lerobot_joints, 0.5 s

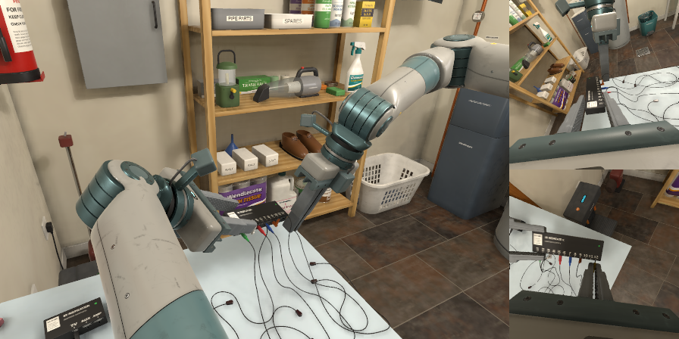R joints 94 57 -103 122 -114 67 99, 611 -274 898, 40 8 -91, -42 -87 -26, 5. L joints 71 0 -58 49 106 -77 88, 693 -192 952, -25 -79 -56, -81 48 -32, 44. Torso joints 668. Camera 516 258 1293, 28 -85 -45, -95 -32 2
{"right_j1.pos": 93.8, "right_j2.pos": 56.7, "right_j3.pos": -102.8, "right_j4.pos": 121.6, "right_j5.pos": -114.5, "right_j6.pos": 67.2, "right_j7.pos": 99.1, "right_grip.pos": 4, "left_j1.pos": 71.2, "left_j2.pos": 0.0, "left_j3.pos": -57.9, "left_j4.pos": 49.1, "left_j5.pos": 106.2, "left_j6.pos": -76.9, "left_j7.pos": 88.4, "left_grip.pos": 35, "t1.pos": 667.5}

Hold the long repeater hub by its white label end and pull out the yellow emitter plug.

{"right_j1.pos": 94.1, "right_j2.pos": 56.7, "right_j3.pos": -102.8, "right_j4.pos": 120.8, "right_j5.pos": -115.0, "right_j6.pos": 67.2, "right_j7.pos": 97.3, "right_grip.pos": 0, "left_j1.pos": 71.5, "left_j2.pos": -0.4, "left_j3.pos": -58.0, "left_j4.pos": 48.1, "left_j5.pos": 106.5, "left_j6.pos": -77.9, "left_j7.pos": 87.7, "left_grip.pos": 27, "t1.pos": 667.6}
